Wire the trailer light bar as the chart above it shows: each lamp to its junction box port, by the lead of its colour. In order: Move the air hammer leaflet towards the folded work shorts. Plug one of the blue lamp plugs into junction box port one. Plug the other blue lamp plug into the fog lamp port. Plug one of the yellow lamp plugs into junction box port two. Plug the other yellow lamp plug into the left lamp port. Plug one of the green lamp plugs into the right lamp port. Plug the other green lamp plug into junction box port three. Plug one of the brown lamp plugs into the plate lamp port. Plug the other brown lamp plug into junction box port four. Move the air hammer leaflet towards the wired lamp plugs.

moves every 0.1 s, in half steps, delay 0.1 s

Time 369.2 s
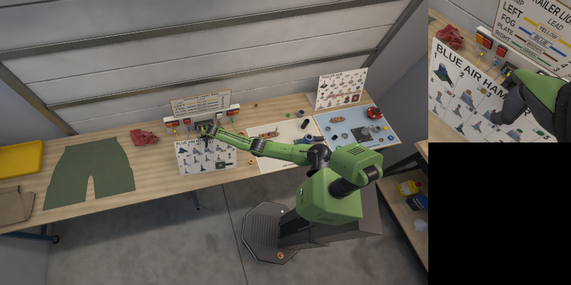C563 R479838427495595470473528592047t514515624i521578625m504577626r487578621e557779388

R489442532504504506500
R489430537507504505500
R493424527504504502500
R498418506497504497500
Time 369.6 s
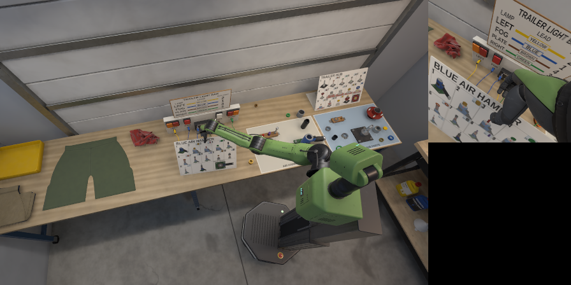C563 R478829432491596472474525593047t514515624i521578625m504577626r487578621e556775391

R504422480491504490500
R507426462488502487500
R508440447487498484500
R511456442487496484500
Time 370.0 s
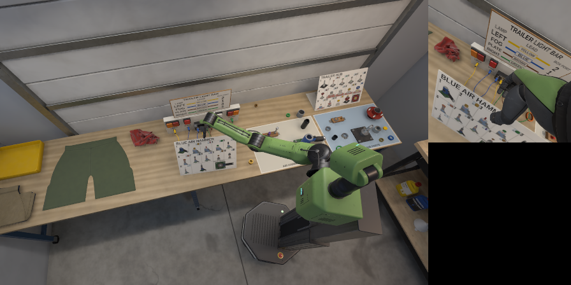C563 R478811430495595469478529593047t514515624i521578625m504578626r487578621e553770392

R511470442489494485500
R511480446490492487500
R507488462493494491500
R503496482
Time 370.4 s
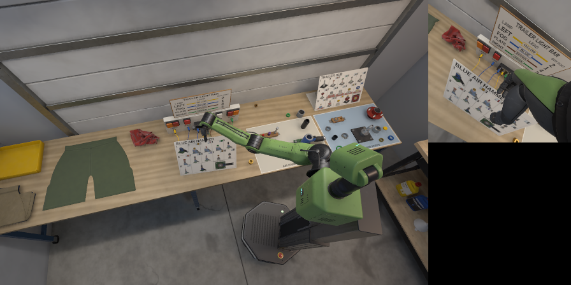C563 R480804420504592462479538590047t514515624i521578625m504578626r487578621e550769389

hold
hold
hold
hold
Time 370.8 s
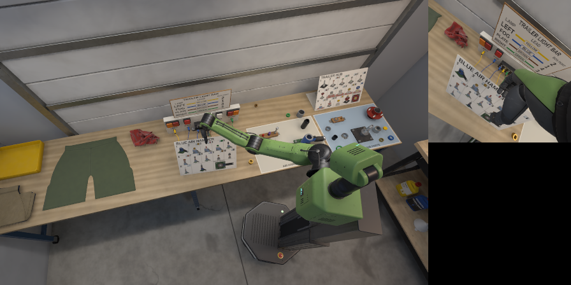C563 R481803416508591460478541589047t514515624i521578625m504578626r487578621e550769388

hold
hold
hold
hold
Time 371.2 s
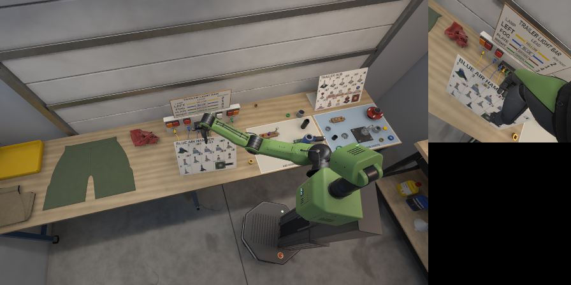C563 R481803416508591460478541589047t514515624i521578625m504578626r487578621e550769388

hold
hold
hold
hold
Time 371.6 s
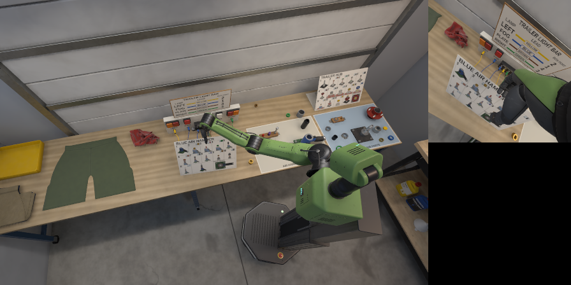C563 R481803416508591460478541589047t514515624i521578625m504578626r487578621e550769388

done
